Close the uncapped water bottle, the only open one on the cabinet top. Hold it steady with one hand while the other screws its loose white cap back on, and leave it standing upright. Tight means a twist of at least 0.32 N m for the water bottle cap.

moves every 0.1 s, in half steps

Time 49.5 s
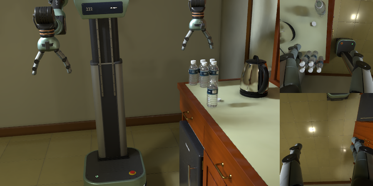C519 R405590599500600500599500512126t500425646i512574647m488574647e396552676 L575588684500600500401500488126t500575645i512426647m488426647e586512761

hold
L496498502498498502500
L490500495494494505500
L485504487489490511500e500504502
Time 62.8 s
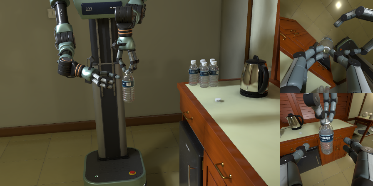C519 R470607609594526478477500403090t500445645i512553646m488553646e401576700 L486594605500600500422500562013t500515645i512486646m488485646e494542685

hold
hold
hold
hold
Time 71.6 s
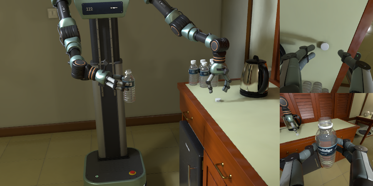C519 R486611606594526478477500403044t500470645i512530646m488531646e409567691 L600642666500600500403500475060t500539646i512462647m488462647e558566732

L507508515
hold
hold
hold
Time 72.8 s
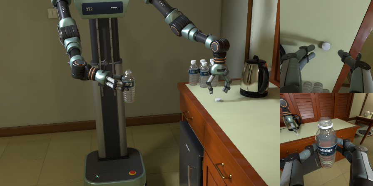C519 R486611606594526478477500403044t500470645i512530646m488531646e409567691 L600643666500600500403500475060t500539646i512462647m488462647e558566732

L498512504t500491500i500509500m500509500
L496528504t500497500i500502500m500502500
L496536502t500491499i500507499m500507499
L496536502t500495500i500505500m500506500
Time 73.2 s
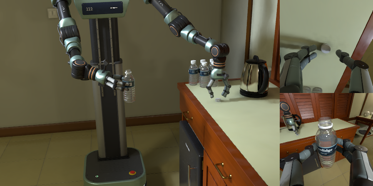C519 R486611606594526478477500403044t500470645i512530646m488531646e409567691 L600650666500600500403500475047t500532645i512468646m488468647e556566729

L496528504t500495500m500505500
L496518504t500499500i500501500m500501500
L496510504t500491498i500506499m500506499
L498502502t500499500i500502500m500502500
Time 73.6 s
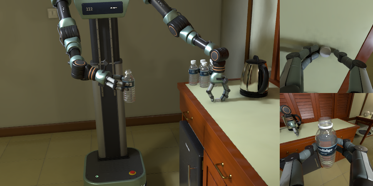C519 R486611606594526478477500403044t500470645i512530646m488531646e409567691 L600654666500600500403500475036t500526645i512473646m488473646e554566726

L498498502t500495499i500504499m500505499
Lt500503501i500499500m500499500
Li500499501
Lm500498501
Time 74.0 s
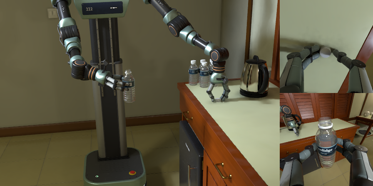C519 R486611606594526478477500403044t500470645i512530646m488531646e409567691 L600654666500600500403500475036t500527645i512474646m488474646e554565725

Lt500497501i500503501m500503501
Lt500489500i500511500m500511500
L498498504500502500500t500488500i500512500m500512500
Lt500494498i500506499m500505499
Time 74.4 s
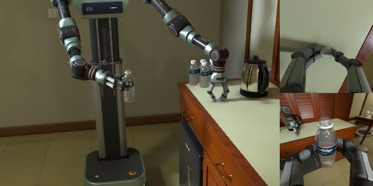C519 R486611606594526478477500403044t500470645i512530646m488531646e409567691 L600654666500600500403500476023t500520646i512481647m488480647e554565725

L498498504500498500500t500489495i500508497m500509497
Lt500483492i500511495m500513495
hold
L496498504t500484494i500512496m500514495
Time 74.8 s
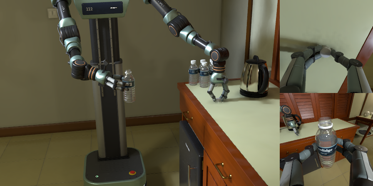C519 R486611606594526478477500403044t500470645i512530646m488531646e409567691 L600654666500600500403500475021t500519644i512481646m488481646e554565725

hold
hold
L496484504
L494466499
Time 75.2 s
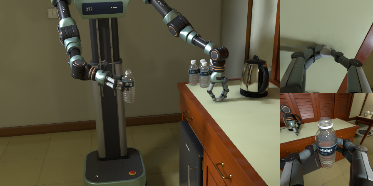C519 R486611606594526478477500403044t500470645i512530646m488531646e409567691 L600652666500600500403500475021t500519645i512482646m488481646e555566726

L485444485
L468428469
L454420450500502500500
L443424437
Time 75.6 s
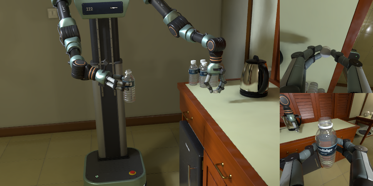C519 R486611606594526478477500403044t500470645i512530646m488531646e409567691 L593638658500600500403500475021t500519645i512482646m488481646e555567728

L438426430500502500500
L437426432
L433426438500502502500i500508497m500516494
L429426442
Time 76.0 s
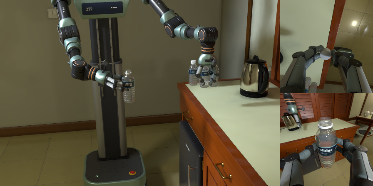C519 R486611606594526478477500403044t500470645i512530646m488531646e409567691 L579622643500600500403500477019t500518645i512485645m488479647e549566718

L426426444500502500500
L426428446500504500500
L422428447i500506498
L420428449500502500500
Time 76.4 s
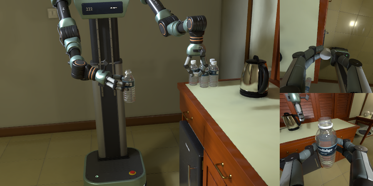C519 R486611606594526478477500403044t500470645i512530646m488531646e409567692 L563607631500600500402500479019t500518645i512485645m488479647e540562707

L418428453500502500500
L417430457500502500500
L415430459500502500500
L411434460500502500500
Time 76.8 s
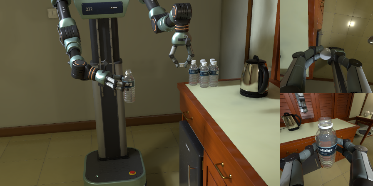C519 R486611606594526478477500403044t500470645i512530646m488531646e409567692 L545592620500600500402500480019t500518645i512485645m488479647e529557697

L405450464500502500500
L395462465500502500500
L390474467500504500500
L390478469
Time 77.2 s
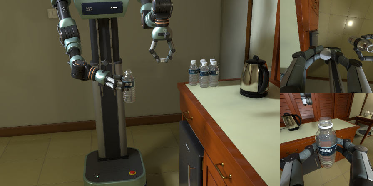C519 R486611606594526478477500403044t500470645i512530646m488531646e409568692 L522585612500600500402500482019t500518645i512485645m488479647e515550689

L390484477
L385490482498502500500
L391494487
L396496491
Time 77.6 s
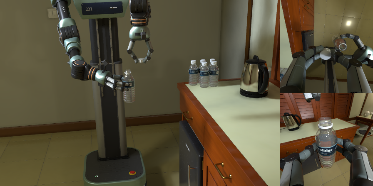C519 R485611606594526478477500403044t500470645i512530646m488531646e409568692 L498584607500600500401500483019t500518645i512485645m488479647e501545686

L416504493500502502500
L442514497
L466516499
L484514503498500500500
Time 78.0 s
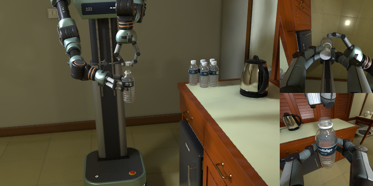C519 R485611606594526478477500403044t500470645i512530646m488531646e409568692 L487587606500600500401500484019t500518645i512485645m488479647e494541685

L496506504
L499502506
hold
hold
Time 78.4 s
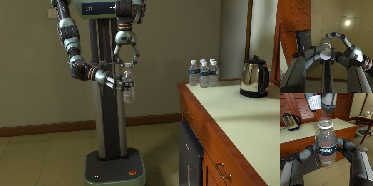C519 R485611606594526478477500403044t500470645i512530646m488531646e409568692 L486588606500600499401500484019t500518645i512485645m488479647e493542685

hold
Li500505498m500518493
hold
hold
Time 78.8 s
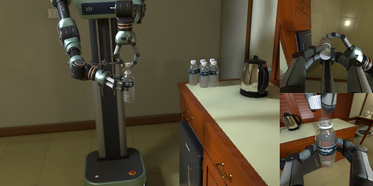C519 R485611606594526478477500403044t500470645i512530646m488531646e409568692 L486588606500600499401500484019t500518645i512485645m488479647e493542685

hold
hold
L503498506
hold
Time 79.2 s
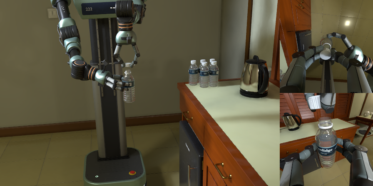C519 R485611606594526478477500403044t500470645i512530646m488531646e409568692 L487588606500600499401500484019t500518645i512485645m488479647e493542685

hold
hold
L498504498
L497510494
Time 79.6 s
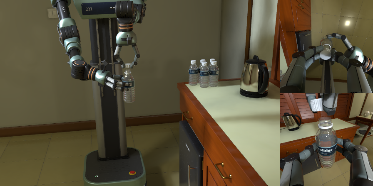C519 R485611606594526478477500403044t500470645i512530646m488531646e409568692 L487589605500600499401500484019t500518645i512485645m488479647e494541685

L498514498
L500516502
hold
L503500506
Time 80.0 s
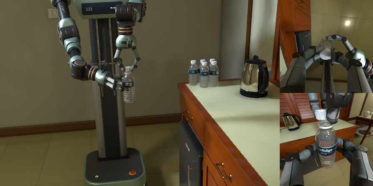C519 R485611606594526478477500403044t500470645i512530646m488531646e409568692 L487591604500600500401500484019t500518645i512485645m488479647e494540685

L501498508
L497498508
L494498505
L494498503
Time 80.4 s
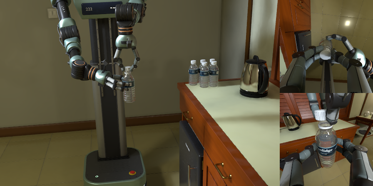C519 R485611606594526478477500403044t500470645i512530646m488531646e409568692 L486592605500600499401500484019t500518645i512485645m488479647e494541685

L496498502
L500498502
L504500504
L503500506i500505499
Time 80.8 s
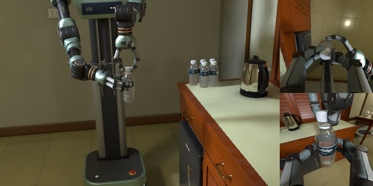C519 R485611606594526478477500403044t500470645i512530646m488531646e409568692 L486592604500600499401500484019t500518645i512485645m488479647e494540684

L501502508
L501504508
hold
hold
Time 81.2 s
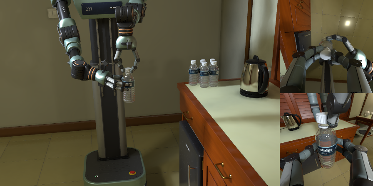C519 R485611606594526478477500403044t500470645i512530646m488531646e409568692 L486593605500600499401500484019t500519645i512485646m488480646e494541685

R500494504
hold
hold
hold
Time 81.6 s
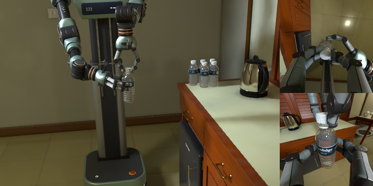C519 R486611606594526478477500403044t500470645i512530646m488531646e409568692 L486593605500600499401500484019t500519645i512485646m488480646e494541685

hold
L499500506
hold
hold
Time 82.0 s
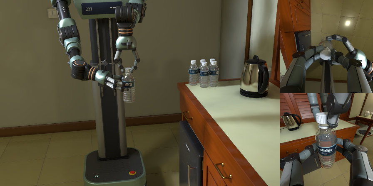C519 R486611606594526478477500403044t500470645i512530646m488531646e409568692 L486593605500600499401500484019t500519645i512485646m488480646e494541685

hold
L498498506500520500500
L498498506500544500500
L498500506500570500500
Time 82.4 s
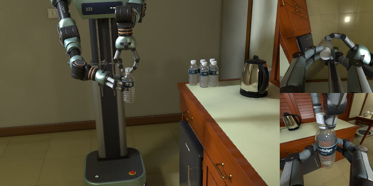C519 R485611606594526478477500403044t500470645i512530646m488531646e409568692 L486593605500600500400500506019t500519645i512485646m488480646e494541685

L497500508500586500500
L497500508500596502500
L499500508500598502500
L499498508500596500500
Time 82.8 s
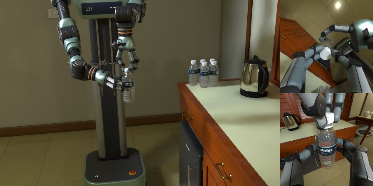C519 R485611606594526478477500403044t500470645i512531646m488531646e409568692 L486593605499600500428500569019t500519645i512485646m488480646e494541685

L499500508500598500500
L499500508500598500500
L501500508500596500500
L501498508500596500500
